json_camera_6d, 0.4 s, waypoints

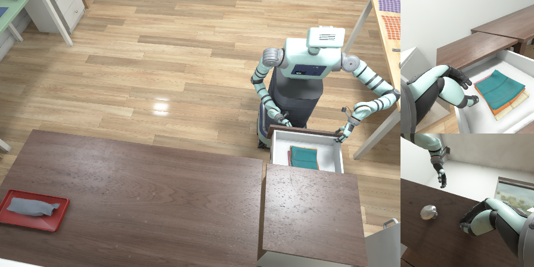R 609 -14 1836, 50 86 -14, -12 -9 -99, 0, tips 13 35 103, 18 43 105, 4 35 102. L 791 20 1614, -42 41 81, 17 -84 51, 26, tips 13 -20 104, 18 -59 105, 3 -59 105. Base. Camera 2284, -4 -52 -85
{"right": {"position": [0.609, -0.014, 1.836], "rotation": [0.861, -0.506, -0.055, -0.117, -0.091, -0.989], "gripper": 0.000, "thumb": [0.013, 0.035, 0.103], "index": [0.018, 0.043, 0.105], "middle": [0.004, 0.035, 0.102]}, "left": {"position": [0.791, 0.020, 1.614], "rotation": [-0.891, -0.356, -0.282, 0.173, -0.841, 0.513], "gripper": 0.026, "thumb": [0.013, -0.020, 0.104], "index": [0.018, -0.059, 0.105], "middle": [0.003, -0.059, 0.105]}, "base": [0.000, 0.000, 0.000]}

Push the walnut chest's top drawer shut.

{"right": {"position": [0.606, -0.003, 1.833], "rotation": [0.863, -0.503, -0.059, -0.116, -0.083, -0.990], "gripper": 0.000, "thumb": [0.013, 0.037, 0.102], "index": [0.018, 0.042, 0.105], "middle": [0.002, 0.042, 0.105]}, "left": {"position": [0.791, 0.021, 1.614], "rotation": [-0.891, -0.355, -0.282, 0.173, -0.841, 0.512], "gripper": 0.026, "thumb": [0.013, -0.020, 0.104], "index": [0.018, -0.059, 0.105], "middle": [0.003, -0.059, 0.105]}, "base": [0.000, 0.000, 0.000]}
